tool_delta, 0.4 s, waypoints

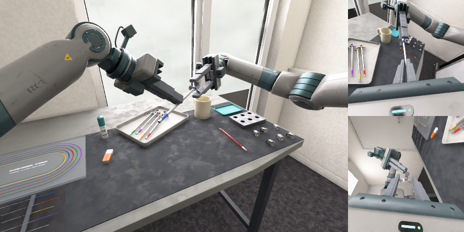R 67 185 560, -54 14 -83, 18 98 5, 45. L 3 189 473, 67 61 42, 73 -42 -54, 7. Camera 409, -1 46 89, 100 3 0

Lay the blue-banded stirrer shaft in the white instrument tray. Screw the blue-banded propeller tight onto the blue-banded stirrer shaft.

R501499500500500517493 L501499501500500500493
